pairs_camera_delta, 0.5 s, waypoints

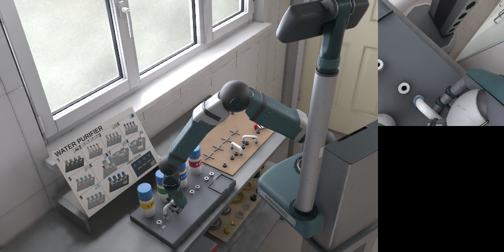R -71 311 1447, -41 45 79, 64 76 -10, 8, tips 15 33 124, 20 56 125, 5 57 125. Base. Camera 1166, -6 -82 -57

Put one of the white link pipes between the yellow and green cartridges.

position x=+0 y=+5 z=+4 rotation rx=+0.0 ry=-0.7 rz=-0.3 grip=-8 thumb thumb_x=+1 thumb_y=+14 thumb_z=-4 index index_x=+0 index_y=-10 index_z=-4 middle middle_x=-1 middle_y=-4 middle_z=-2
